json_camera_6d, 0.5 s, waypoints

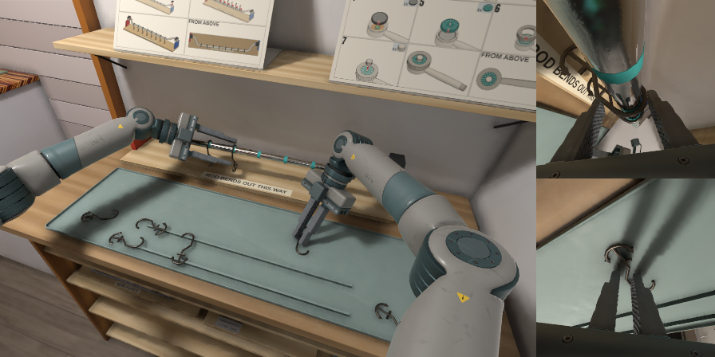R 85 149 740, -41 84 35, 55 54 -64, 16. L -117 -82 872, 89 26 37, 23 -97 11, 60. Base. Camera 599, 3 -78 -63
{"right": {"position": [0.085, 0.149, 0.740], "rotation": [0.727, 0.068, 0.683, 0.549, 0.538, -0.639], "gripper": 0.016}, "left": {"position": [-0.117, -0.082, 0.872], "rotation": [-0.390, 0.016, 0.921, 0.232, -0.966, 0.115], "gripper": 0.060}, "base": [0.000, 0.000, 0.000]}

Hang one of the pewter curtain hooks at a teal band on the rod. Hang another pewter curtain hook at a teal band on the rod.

{"right": {"position": [-0.023, 0.112, 0.703], "rotation": [0.486, -0.305, 0.819, 0.789, 0.556, -0.261], "gripper": 0.016}, "left": {"position": [-0.206, -0.080, 0.806], "rotation": [-0.590, 0.039, 0.806, 0.342, -0.892, 0.294], "gripper": 0.050}, "base": [0.000, 0.000, 0.000]}
